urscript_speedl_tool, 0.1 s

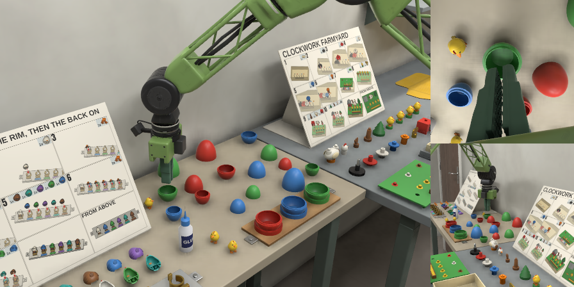R -109 654 1032, 0 100 0, 23 0 97, 5. Base. Camera 699, 1 47 88, 100 -1 0

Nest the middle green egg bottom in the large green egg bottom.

speedl(in_tool([-0.003, 0.000, 0.066, 0.00, 0.00, 0.00]), a=5)
rq_move(237)
set_base([0.000, 0.000, 0.00])
